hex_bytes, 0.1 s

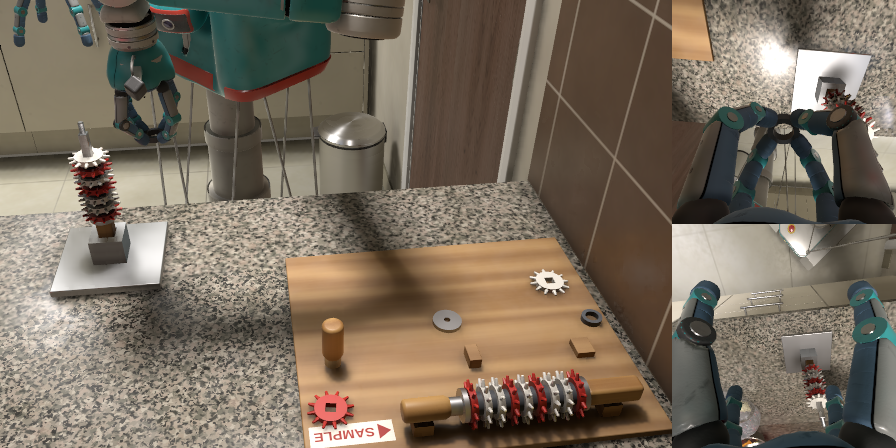R -431 390 1063, 0 100 0, 71 0 -70, 126, tips 0 -73 123, 72 0 123, 0 72 123, -72 0 123. L -244 442 814, 2 100 3, -55 3 -83, 21, tips 0 16 121, 17 0 121, 0 -18 121, -18 0 121. Base. Camera 1568, 0 59 81, 100 0 0

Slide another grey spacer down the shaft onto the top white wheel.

8008008008008008000008008008008008008008008008008008008006F187378E808801838F39800800800800800800800800800800800800800800800
